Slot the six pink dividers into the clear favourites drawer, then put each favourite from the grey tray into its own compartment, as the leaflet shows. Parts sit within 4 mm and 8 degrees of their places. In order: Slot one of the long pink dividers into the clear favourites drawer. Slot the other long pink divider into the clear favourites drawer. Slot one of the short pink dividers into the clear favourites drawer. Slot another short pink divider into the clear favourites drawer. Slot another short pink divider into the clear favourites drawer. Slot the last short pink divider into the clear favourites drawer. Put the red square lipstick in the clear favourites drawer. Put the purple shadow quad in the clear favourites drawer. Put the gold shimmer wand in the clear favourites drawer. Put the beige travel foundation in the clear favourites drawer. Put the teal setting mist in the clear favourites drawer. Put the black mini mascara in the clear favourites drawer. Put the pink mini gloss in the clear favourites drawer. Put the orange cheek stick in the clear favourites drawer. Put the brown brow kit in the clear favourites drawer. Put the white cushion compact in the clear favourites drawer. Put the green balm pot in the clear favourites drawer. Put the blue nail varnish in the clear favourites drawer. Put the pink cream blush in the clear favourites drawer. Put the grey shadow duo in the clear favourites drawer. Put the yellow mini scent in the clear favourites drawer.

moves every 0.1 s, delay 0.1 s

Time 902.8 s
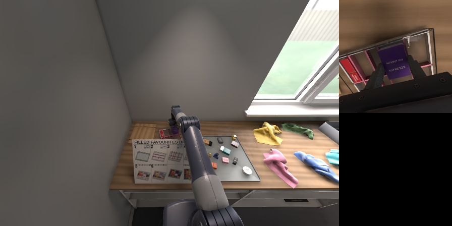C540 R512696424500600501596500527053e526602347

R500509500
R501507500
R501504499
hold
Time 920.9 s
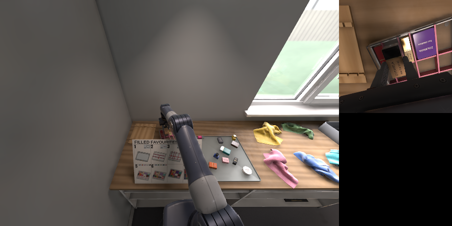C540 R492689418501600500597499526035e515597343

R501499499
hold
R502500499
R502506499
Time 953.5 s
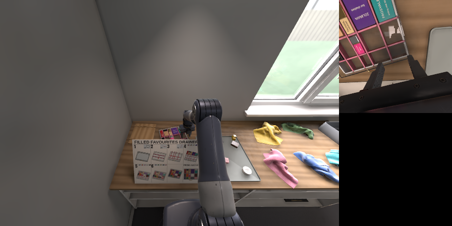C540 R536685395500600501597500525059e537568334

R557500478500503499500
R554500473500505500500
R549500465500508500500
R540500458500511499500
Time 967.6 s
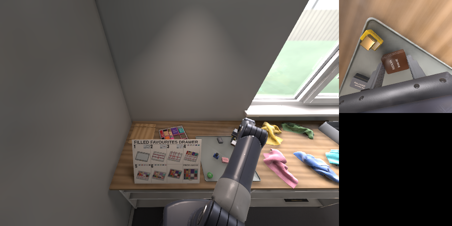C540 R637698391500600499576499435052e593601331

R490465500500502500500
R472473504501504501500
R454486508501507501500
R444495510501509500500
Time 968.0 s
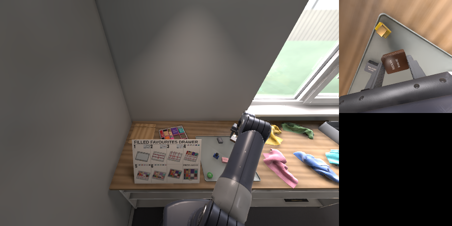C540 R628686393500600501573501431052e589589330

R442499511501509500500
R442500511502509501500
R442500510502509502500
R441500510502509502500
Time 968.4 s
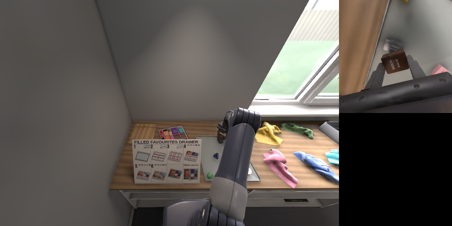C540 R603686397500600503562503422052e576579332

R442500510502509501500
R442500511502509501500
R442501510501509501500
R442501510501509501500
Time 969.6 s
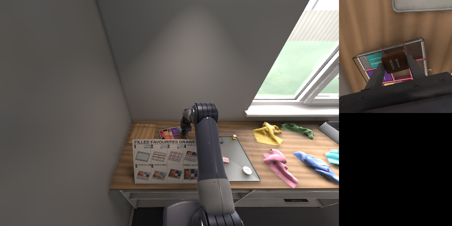C540 R532689410498599510528510405052e538576339

hold
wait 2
R500499499
R501503499
R502510499
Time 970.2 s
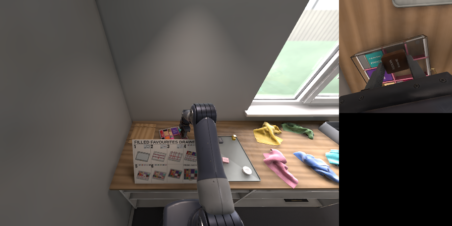C540 R530691410497599510528511405052e536577340

R502515500
R501514500
R501512499501501501500
R501511499
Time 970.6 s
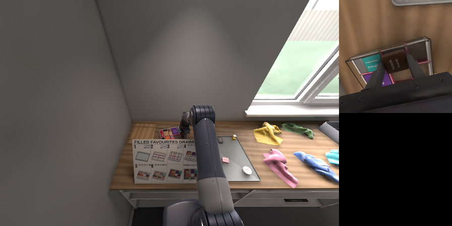C540 R531696410497599510528511405052e537581341

R501508499500500500500
R500503500
hold
R500501499
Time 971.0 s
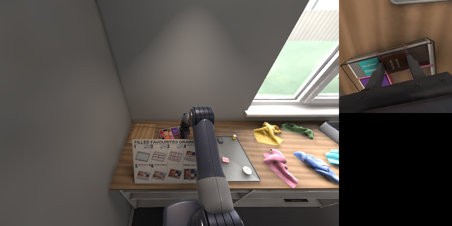C540 R531699410497599510527511404052e537583343

hold
R500501499501500500510
R500501499501500500503
R500496498
R501487498
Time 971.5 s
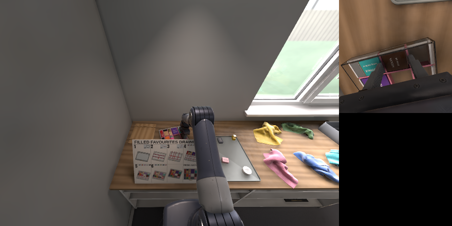C540 R531699410497599511527511404055e537583342

R501478497
R501474496
R508475491
R520479484499500500500
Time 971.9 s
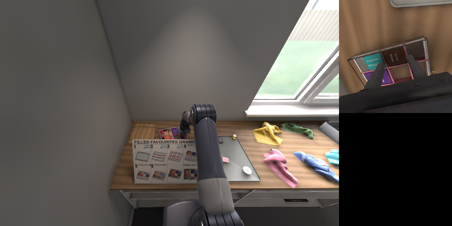C540 R531690409497599511527512405055e538575338

R532485476499500500517
R541493470498500500500
R547499466
R548501465499500499500
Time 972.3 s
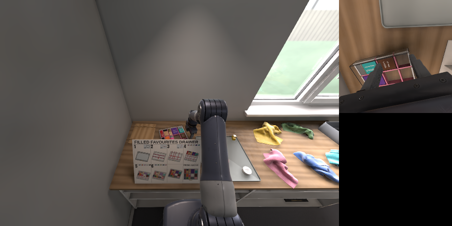C540 R544685400497599510527510404068e544568334

R547500465498500499500
R547500465
R548500466
R548499466498500499500
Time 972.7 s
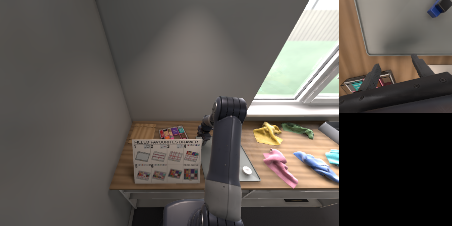C540 R565686385498600508527508404072e556562328

R547500466
R548500465498500499500
R547500465
R547500465498500499500
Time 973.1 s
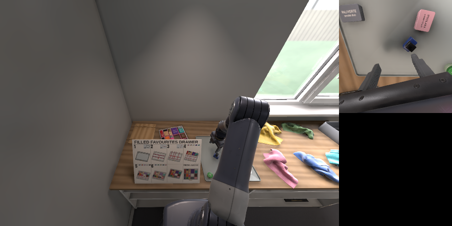C540 R586686371499600505528506404072e568559322

R547500466498500499500
R547500466498500499500
R547500466
R547500465498500499500
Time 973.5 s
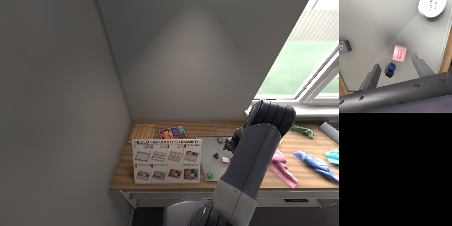C540 R607686356499600503528503404072e580559314

R546500466
R545500467499500499500
R537504473499500499500
R523509483
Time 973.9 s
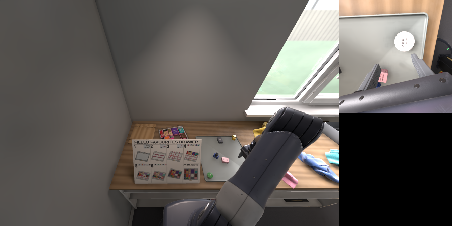C540 R630687340500600501528501404072e593561305

R510509492499500499500
R503504497
hold
hold
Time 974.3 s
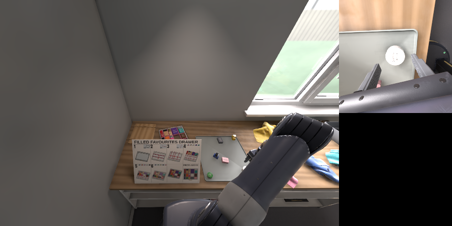C540 R635690337501600500528500404072e596563305

hold
hold
R500500501
hold
hold
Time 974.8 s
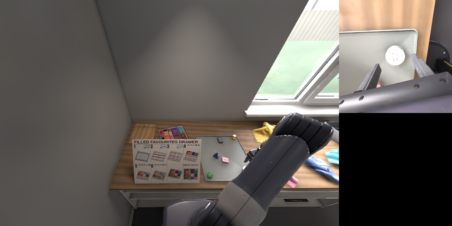C540 R635690337501600500528500404072e596563305

R499499499
hold
R499501500
R499507500
R498514499500501500500
R498517499
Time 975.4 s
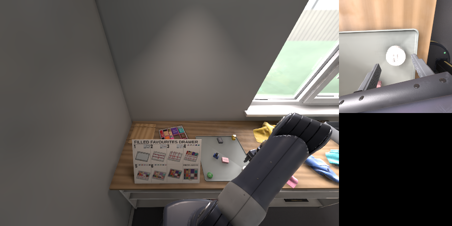C540 R634691338501600500528500404072e596564305

R499517499
R499515499
R500511499
R500505500500500500500
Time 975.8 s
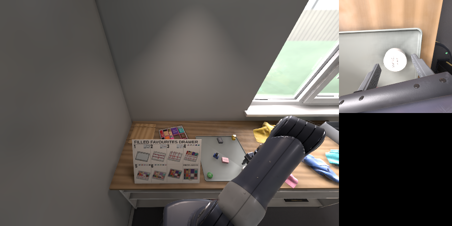C540 R634699337500600500527500404072e599569307

hold
hold
R499500499500500500460
R499500499500500500460
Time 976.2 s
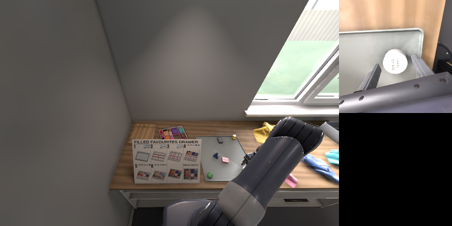C540 R634700337500600500527500404072e599570308

R500499500500500500460
R500499500500500500460
R500499500500500500490
R499499499500500500490
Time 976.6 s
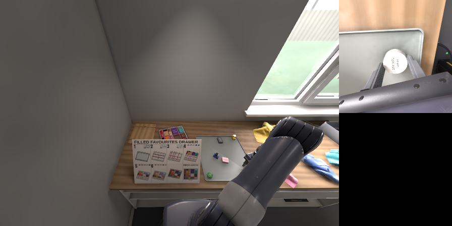C540 R634700337500600500527500404053e599570308

R499499499500500500490
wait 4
R500488500
R499475500
R496466502
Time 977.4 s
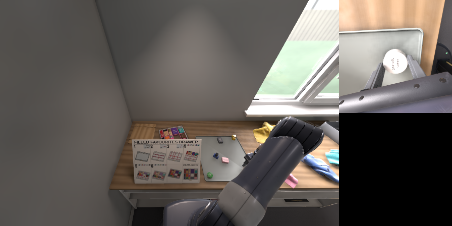C540 R634698337500600500527500404053e599569307

R490465505
R474474514
R459487524
R451496530
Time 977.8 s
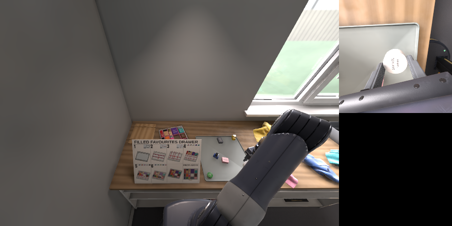C540 R626685342500600500527500404053e588558307

R448500531
R448500531
R449501531
R449501531
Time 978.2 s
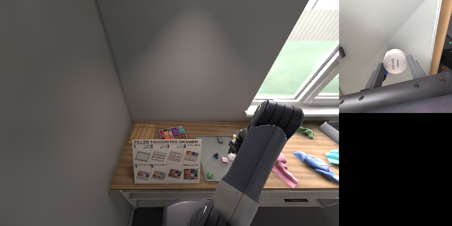C540 R606684354501600499527499404053e578557313

R448501531
R449501530
R449501531
R449500531
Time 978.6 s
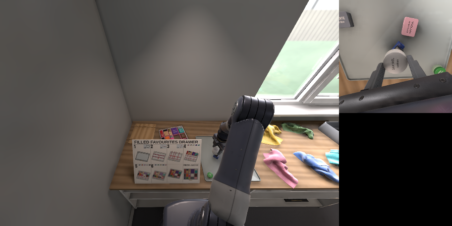C540 R583685367501600500527499404053e565558321

R449500531
R449501530
R449501530501499501500
R449500530
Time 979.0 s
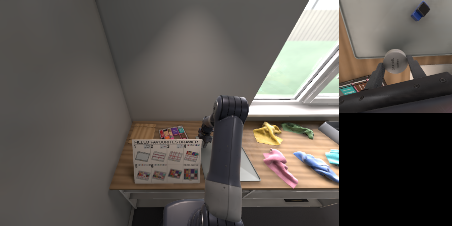C540 R561686381501600500527500404053e552561328

R449500530
R449501530
R450501530
R450500530
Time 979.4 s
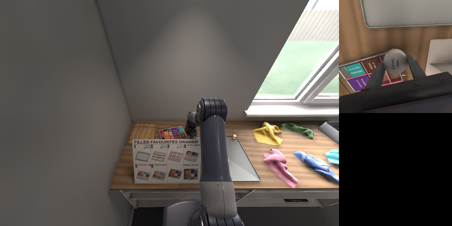C540 R538686394501600500528500404053e540568334

R453501528
R467505519
R482509510
R494507504
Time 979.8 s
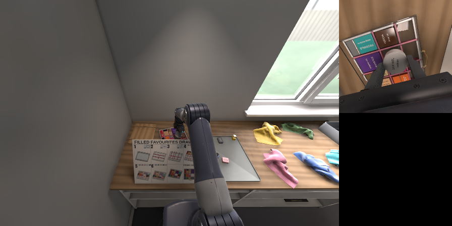C540 R518688406501600500528500404053e528579339

hold
hold
hold
hold
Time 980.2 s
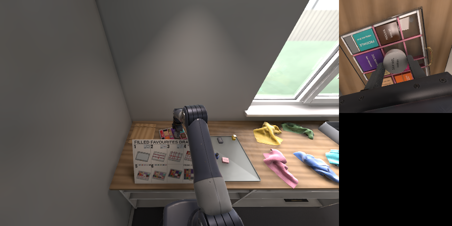C540 R517690407500600501528501404053e528580340

hold
hold
R502498499
hold
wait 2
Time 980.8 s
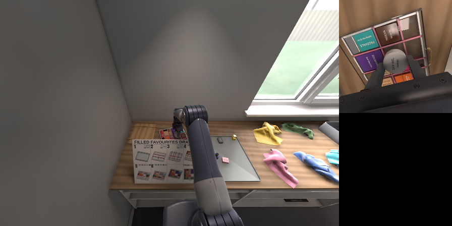C540 R517690407500600501528501404053e528579340

R501506499
R500512499500500501500
R500513499
R501511499
R501510499
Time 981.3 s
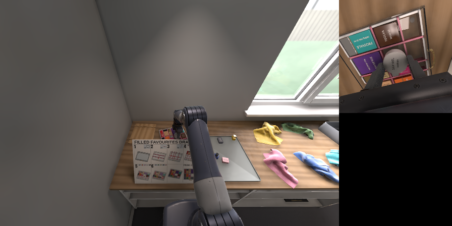C540 R517694406499600500528500404053e528582341

R501510499
R500510499
R500508500
R501504500
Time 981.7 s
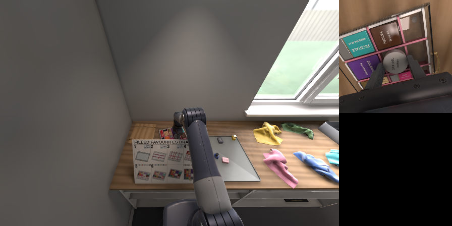C540 R517699406499600500528501404053e528585342

R501501499
hold
hold
R501500498500500500510
